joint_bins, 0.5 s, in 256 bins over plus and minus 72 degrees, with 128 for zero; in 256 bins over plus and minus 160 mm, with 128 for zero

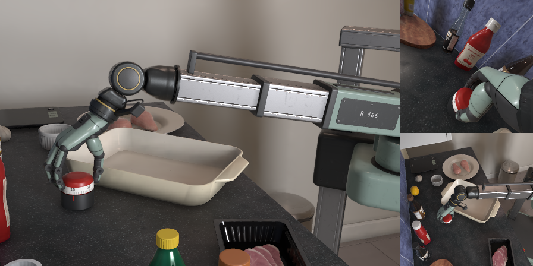R joints 56 98 137 161 11 -62 -18, 526 -635 60, 0 -1 -100, 77 -64 0, 58, tips 16 11 124, 21 83 125, 3 86 125, -13 80 121. Torso joints 643. Camera 1345 -79 492, -89 -32 -32, -35 93 4

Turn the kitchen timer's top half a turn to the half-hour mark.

118 128 134 133 79 115 212 114 128 128 128 128 128 128 128 128 128 128 128 128 128
